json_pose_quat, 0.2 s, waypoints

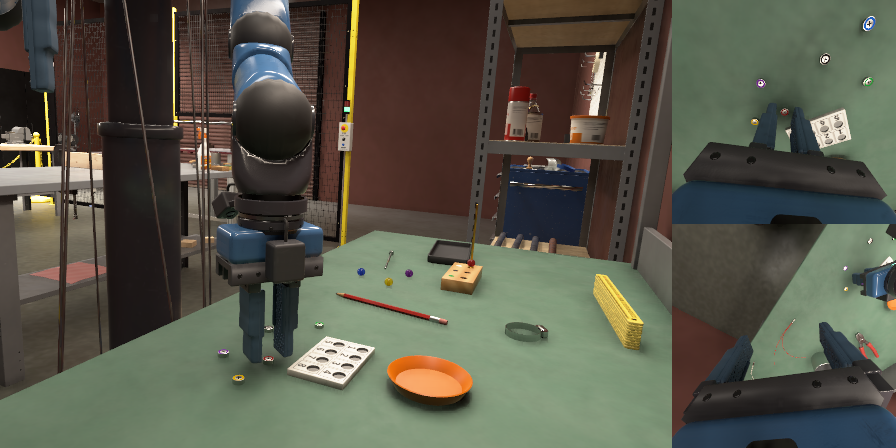R 631 -102 266, 0 0 -100, 0 100 0, 94. L 604 132 22, 0 0 -100, -17 98 0, 23. Camera 1045 28 229, -92 36 -17, 35 93 5
{"right": {"position": [0.631, -0.102, 0.266], "rotation": [0.001, 0.000, 1.000, 0.000], "gripper": 0.094}, "left": {"position": [0.604, 0.132, 0.022], "rotation": [0.000, -0.087, 0.996, 0.001], "gripper": 0.023}}

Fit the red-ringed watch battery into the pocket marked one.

{"right": {"position": [0.630, -0.102, 0.265]}, "left": {"position": [0.603, 0.132, 0.021]}}
